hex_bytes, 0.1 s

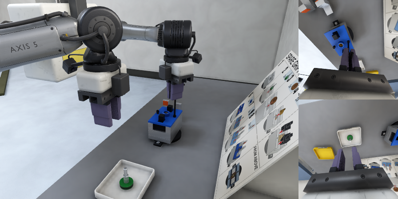R -90 206 387, 0 100 0, 39 0 92, 22. L 73 241 585, 0 100 0, 53 0 -85, 5. Base. Camera 390, -1 40 92, 100 2 0

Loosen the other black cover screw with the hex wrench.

800800800800800800C2E7FE7FB7FA8047FEAA6FFF800800800
